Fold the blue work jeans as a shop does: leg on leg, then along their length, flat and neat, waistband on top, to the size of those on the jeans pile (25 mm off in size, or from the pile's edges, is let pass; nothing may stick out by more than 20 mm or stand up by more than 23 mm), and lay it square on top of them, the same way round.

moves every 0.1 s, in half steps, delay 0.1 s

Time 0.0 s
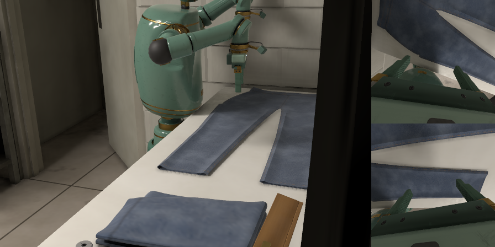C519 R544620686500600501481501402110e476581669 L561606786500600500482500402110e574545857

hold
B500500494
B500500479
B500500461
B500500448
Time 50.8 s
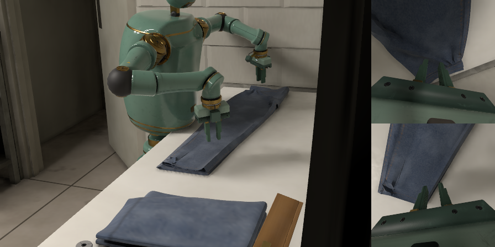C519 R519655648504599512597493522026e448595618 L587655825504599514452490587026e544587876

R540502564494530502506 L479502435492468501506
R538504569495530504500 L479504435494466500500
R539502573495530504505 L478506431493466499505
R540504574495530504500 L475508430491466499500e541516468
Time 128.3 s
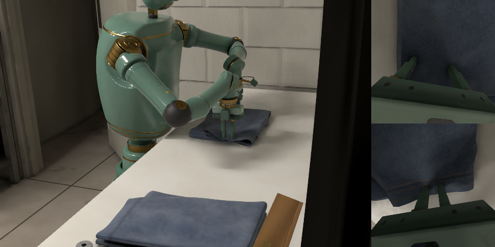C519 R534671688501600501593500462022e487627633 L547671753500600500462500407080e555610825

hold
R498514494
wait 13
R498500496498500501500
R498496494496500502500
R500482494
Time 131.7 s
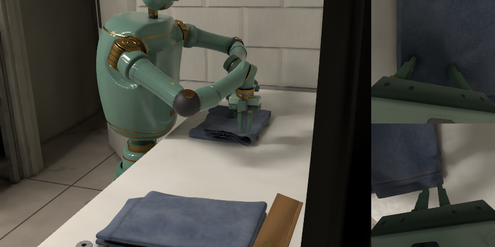C519 R549661681500600499593500462022e495619635 L547671753500600500462500407080e555610825

R505538502498500501500
R503544503
R503546501
R502542499
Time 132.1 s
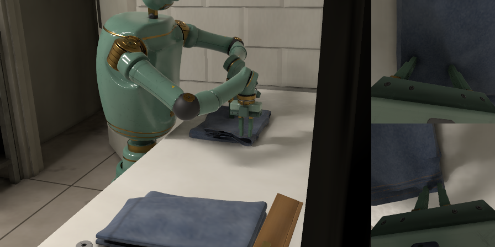C519 R550669681499600498593500462022e494624638 L547671753500600500462500407080e555610825

R500536500
R498532501500500500500
R497528499
R499524498
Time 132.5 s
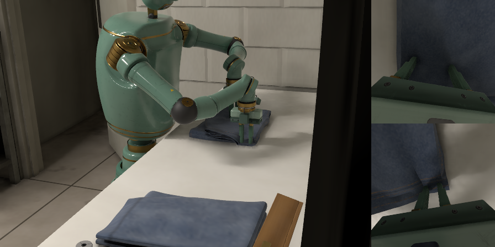C519 R551674681500600499593499462022e493627639 L547671753500600500462500407080e555610825

R499520498
R497516499
R497514499
hold
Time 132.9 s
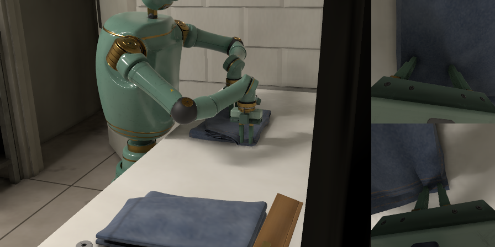C519 R551673681500600499593500462022e493626639 L547672753500600500462500407080e555610825

hold
R499512498
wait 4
R497514499
hold
hold
R500498500500500500500
R500492500
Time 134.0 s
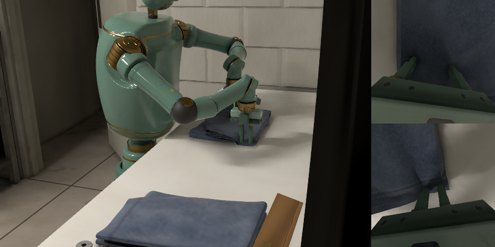C519 R551673681500600499593500462022e493626639 L547671753500600500462500407080e555610825

R498474501
R496452502500500500505
R494440507502500499500
R491442510502500499512
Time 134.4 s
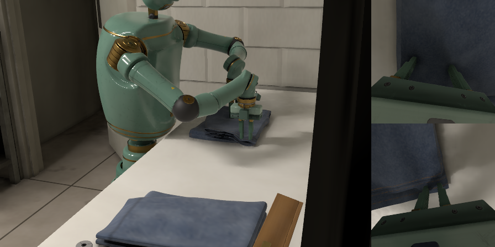C519 R550668681500600499593500462027e495623637 L547671753500600500462500407080e555610825

R482450520
R471460529501500502513
R461474538
R458484541500500500512
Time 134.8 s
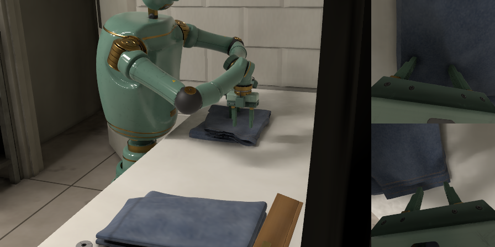C519 R546657686500600500592500462052e497614635 L547671753500600500462500407080e555610825

R455492542e504498505
R456496540500500500504
R467498531
R480498519
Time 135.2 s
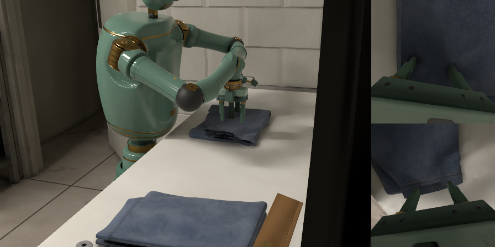C519 R537655694500600499592500462068e498614635 L547671753500600500462500407080e555610825

R490500508
R497500503
hold
hold
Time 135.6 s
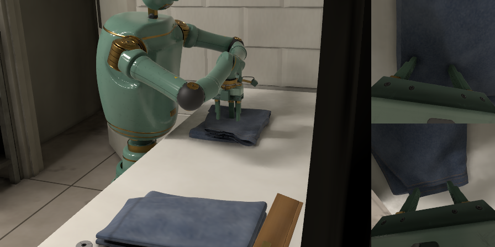C519 R535655696500600499593500462068e499613636 L547671753500600500462500407080e555610825

hold
L501500497
R502500499 L503500497 B498500500
R506500498 L506500498 B497500500
R507498497 L507500497 B495500500
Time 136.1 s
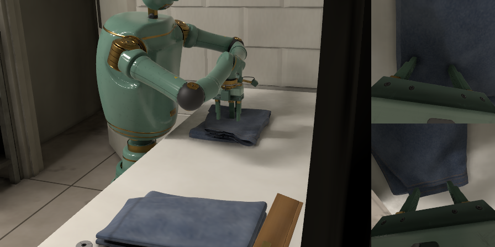C519 R535655696500600500592500462068e498613636 L547672753500600500462500408080e555610825

R511498495 L511500495 B494500500
R513500495 L511500495 B493500500
R515500494 L513500495 B492500500
R514500492 L517500493 B491500500
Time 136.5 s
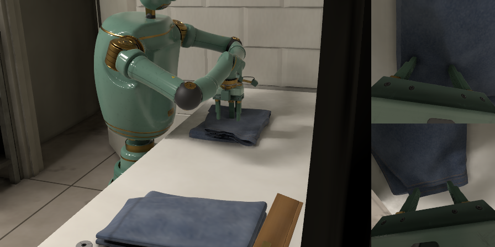C519 R535655696500600500592500462068e496613638 L547672753500600500462500408080e553609825

R516498491 L518500492 B489500500
R520500492 L520500492 B488500500
R522500491 L522500491 B488500500
R524500490 L524500490 B487500500
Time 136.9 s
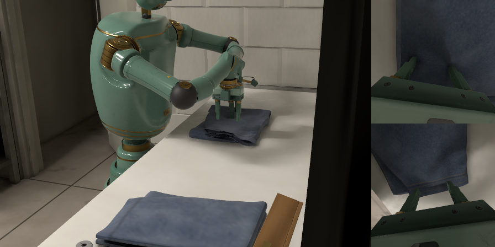C519 R535655696500600500593500462068e493613639 L547672753500600500462500407080e550609825

R524498490e504508509 L525500487 B486500500
R524498490500500500500 L525498487 B485500501
R528500489 L528498489 B484500501
R530500488 L530500488 B484500500
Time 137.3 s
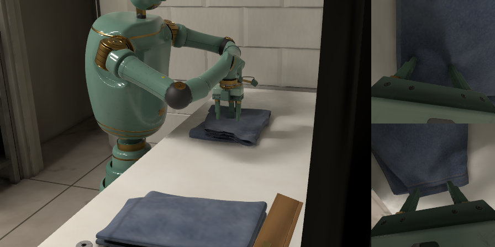C519 R535655696499600500593501462068e487614645 L547672753500600501462500407080e544609825

R528500489 L528500489 B484500500
R529500486 L530500488 B483500500
R531498485 L531500487 B482500500
R530498488 L530498488 B482500500
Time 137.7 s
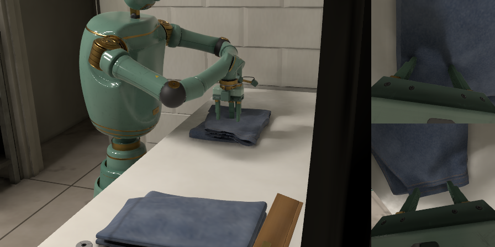C519 R535655696499600500593501462068e484614648 L547672753500600501462501407080e540609825

R530500488 L530498488 B483500500
R531500487 L531500487 B483500500
R530498488 L530500488 B483500500
R528498489 L528500489 B483500500
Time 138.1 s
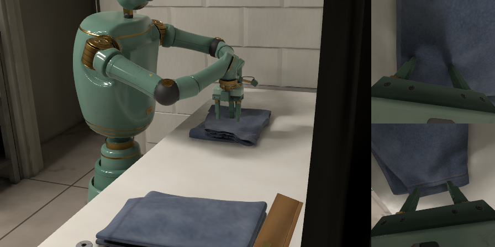C519 R535655696500600500593500462068e478613655 L547672753500600501462501407080e533609824

R527500487 L528498489 B483500500
R528500489500500500500 L528498489 B484500501
R528500489 L528500489500498500500 B485500501
R528500489 L528500489 B485500500
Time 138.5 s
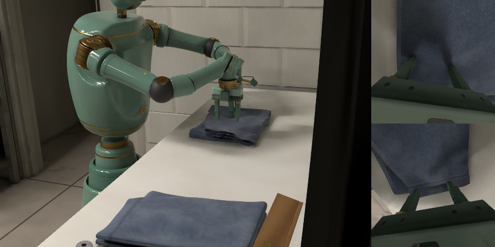C519 R535655697499600500593501462068e474613659 L547672754500600501462501407080e529609823

R524500490 L526500489 B485500500
R522498491e509502518 L522498491 B486500500
R520498492 L520498492 B487500500
R519500492 L520500492 B489500500
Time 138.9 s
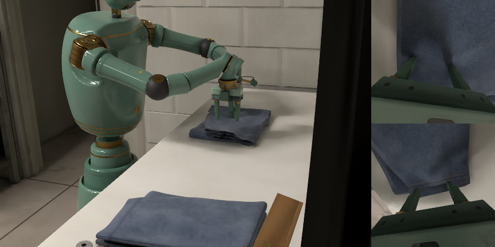C519 R534655697499600500593501462068e470612667 L547672754500600501463501407080e523609822

R519498492 L519500492 B490500500
R515498494 L515500494 B491500500
R515500494 L513500495 B492500500
R513500495 L511500495 B493500500
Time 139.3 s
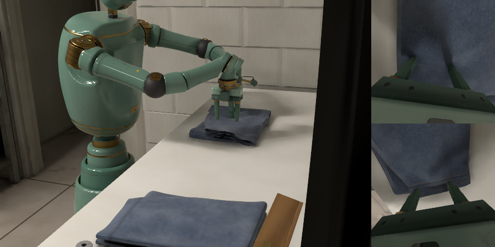C519 R534655697500600500593500462068e468611670 L547672754500600501463501407080e520609821

R509498496 L509500496 B494500500
R506498498 L507500497 B495500500
R504498498 L504498498 B497500500
R502500499 L502498499
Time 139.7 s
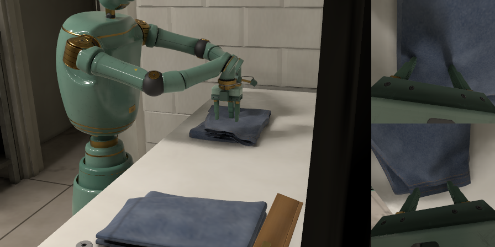C519 R534655697500600500593500462068e467610673 L546672754500600501463501407080e518609820

hold
L500500500
hold
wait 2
R499500507500500500503
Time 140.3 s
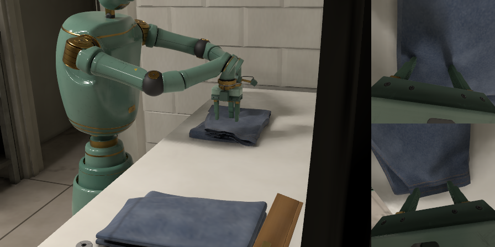C519 R534655697500600500593500462068e467610673 L547672754500600501463501407080e518609820

R498502516500500500513
R495506530
R494512539500500500507
R493522542
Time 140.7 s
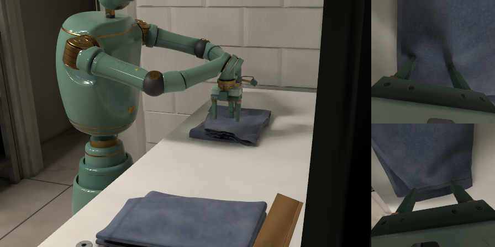C519 R534657702500600500593500462088e467611675 L547672754500600501463501407080e518609820

R493530535
R494538528
R497540519
R497532510
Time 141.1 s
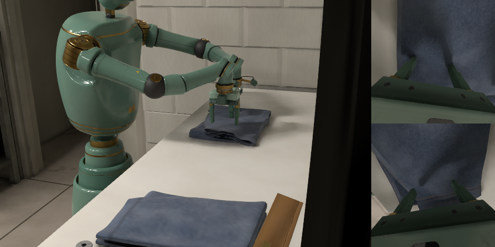C519 R533665708500600500593500462088e467615679 L547672754500600501463501407080e518609820

R497520503
R498510501
hold
hold
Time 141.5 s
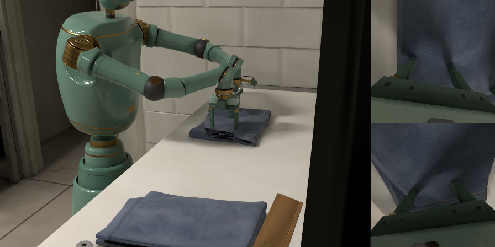C519 R533668709500600500593500462088e467617680 L547672754500600501463501407080e518609820

hold
R500500500
R500504500 L500504500
R498508501 L500508500
R498510501 L498508501
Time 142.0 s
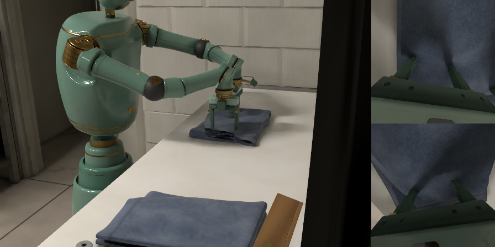C519 R533668709500600500593500462088e467617680 L547672754500600501463501407080e518609819

R500510500 L498508501
R500510500
R500510500 L500506500
R497508499 L500506500
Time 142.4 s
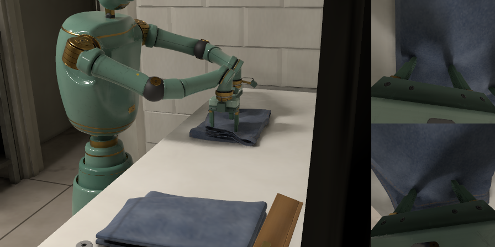C519 R533670709500600500593500462088e467618680 L547673754500600500463501407080e517610819

L500508500
R500506500
R500508500
hold
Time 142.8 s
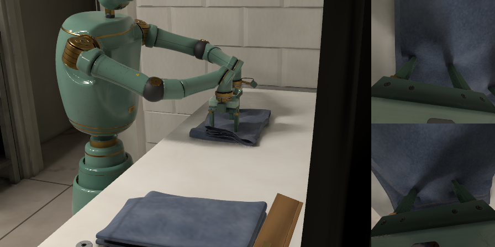C519 R533671709500600500593500462088e466618680 L547673754500600500463500407080e517610819

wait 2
L501508502
R499508498
R497508499 L500508500
R496508500501502502500 L502508499502502499500
R493510499501508502500 L505510496502508499500
R488510498500512500500 L508508493502512499500
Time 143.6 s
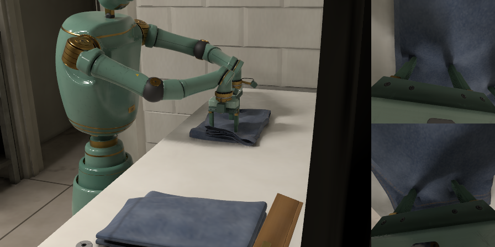C519 R532671709500600500592500461088e466618680 L547674753500600500462500408080e517610819

R483508496500516500500 L509508490502516499500
R479510496499520503500 L512510487502520499500
R477510496499524503500 L513510484502522499500
R476510499501524502500 L511508485502522499500
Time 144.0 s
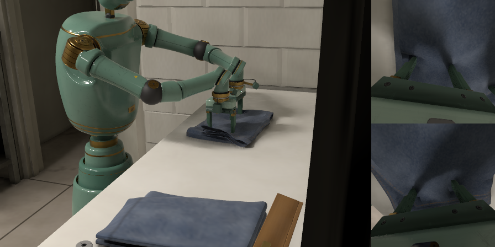C519 R529671709501600500587499450088e465620677 L549674751500600500451500413080e517611816

R476510499501524502500 L510508483502522499500
R476510499499524503500 L510508483502522499500
R474512500499524503500 L510510481501524497500
R475510502499524503500 L508510482501524497500
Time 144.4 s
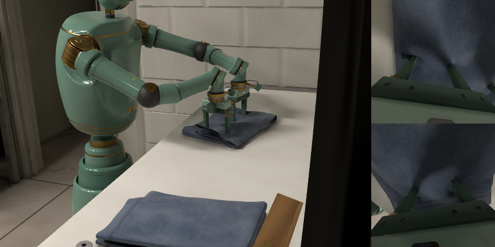C519 R525671709501600500577499437088e462622674 L551674748499600500437500422080e517611812

R473510502501524502500 L505508481501524497500
R474512504501524502500 L505508481502522499500
R474510504499524503500 L505510481502522499500
R474510506499524503500 L503510481501524497500
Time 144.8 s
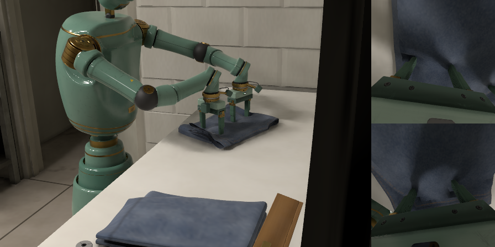C519 R519671710501600500564499423088e460623670 L552674743499600500424500435080e517611806

R476510505501522502500 L501510482501522497500
R478510505501518502500 L500510485501518497500
R484510502499512503500 L500508489502512499500
R490512502499508503500 L500510494502508499500
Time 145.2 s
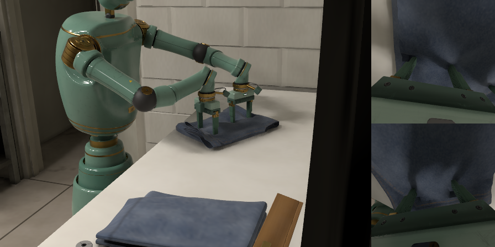C519 R516671711501600500555500417088e459623668 L552674741500600500417500444080e517612803

R494510500 L500510496
hold
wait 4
R496510500501502502500
R494510500501504502500 L499508498501502497500
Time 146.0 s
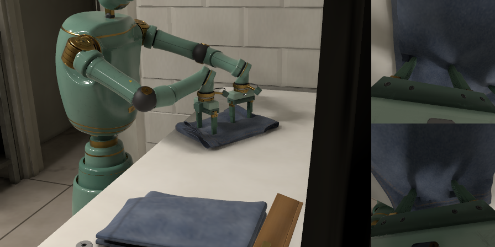C519 R515671712501600500553500416088e459623667 L552674740500600500416500446080e517612802

R492510501499506503500 L498508494501506497500
R488510503499510503500 L499510492499510498500
R484510504500514500500 L497510488500512500500
R479510506500518500500 L496508484502516499500
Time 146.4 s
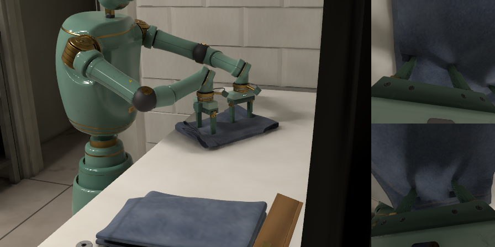C519 R514671712500600500550500414088e458623667 L552674739500600500414500449080e516612802

R477510507499520503500 L495508483502520499500
R478510509499520503500 L495510483501520497500
R478510509501520502500 L494510481499520498500
R476510510501520502500 L492508481500520500500
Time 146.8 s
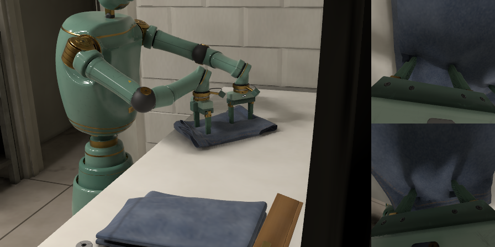C519 R510671714501600500537499407088e457623665 L552674736500600500407500462080e516612797

R477510512499520503500 L491510482502520499500
R477508512499522503500 L490510480501520497500
R477508512501522502500 L490508480499520498500
R477510512501520502500 L488510481500520500500
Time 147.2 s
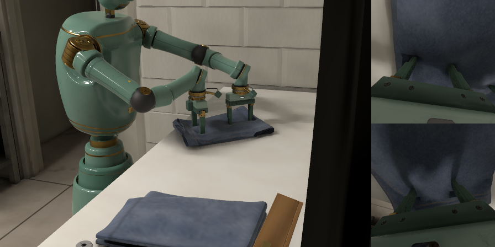C519 R506671716501600499526499403088e457623664 L550674732500600501403500474080e515612795

R477510514501520502500 L486510482502520499500
R477508514501520502500 L486508482501520497500
R477508514501520502500 L486510482499520498500
R477508514499520503500 L484510481500520500500
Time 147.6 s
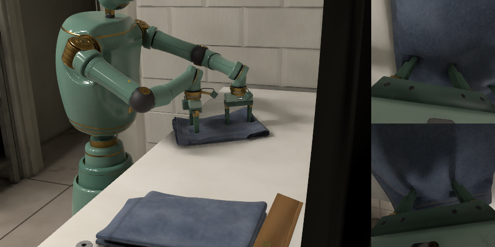C519 R502671719501600500510500401088e457622663 L548674728500600501401500489080e514612792

R478508515499520503500 L482510482500520500500
R478508515501522502500 L482508482499520498500
R478508515500520500500 L480508482499520498500
R478508515500520500500 L477510481499520498500
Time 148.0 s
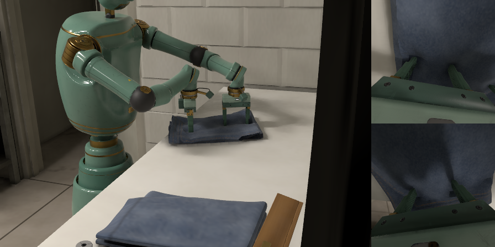C519 R498671722500600500496500400088e457622663 L545674725500600500400500503080e513613789

R476508516501520502500 L477510481500522500500
R478508515501520502500 L477510481500520500500
R479508517501520502500 L475510482500520500500
R479508517499520503500 L473508483499520498500
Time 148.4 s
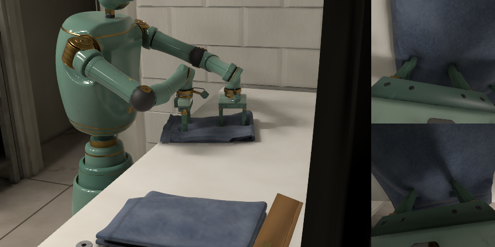C519 R494671725501600500482500402088e457621663 L541674721500600501401500517080e512613787

R479508517499520503500 L473510483499520498500
R479508517501520502500 L473510483500520500500
R480508515501520502500 L474510485500520500500
R484508513501516502500 L476510488500516500500
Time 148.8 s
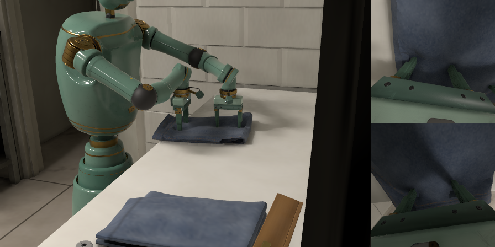C519 R490671728500600499470499405088e458620664 L536674718500600501404500529080e512614786

R487508510501512502500 L481510490500512500500
R490508506500508500500 L487510495
R493508505 L490510496499504498500
R494508502501502502500
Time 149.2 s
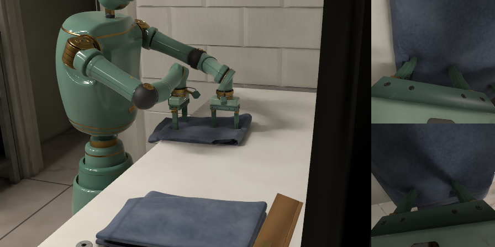C519 R488672730500600499462500408088e459620665 L533674716500600501407500537080e511614785

R496508502
hold
hold
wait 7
R498498501 L497502499
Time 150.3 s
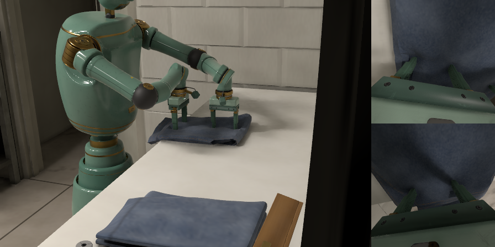C519 R488672730500600500461500408088e459620665 L533674716500600501408500538080e511614785

R497484499501498502500 L496492502498500501500
R498462496500494500500 L497472503
R500442494500490500497 L496452506497500499500
R501444491497482497500 L497450508496502495500
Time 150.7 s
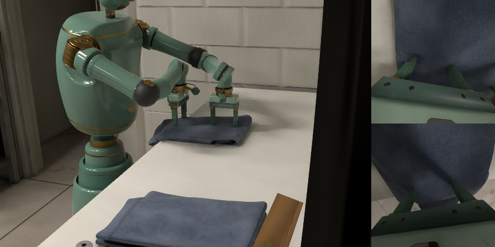C519 R488666730500600500464500407087e460617664 L532670717500600500408500538080e512613786

R500456489493476494500e508470494 L499458509494504492500
R499470483491472493500e501482493 L500472511493504488500
R499476477490470491500e497486486 L501478513492506486500
R498480468490470491500 L499480518493506483500
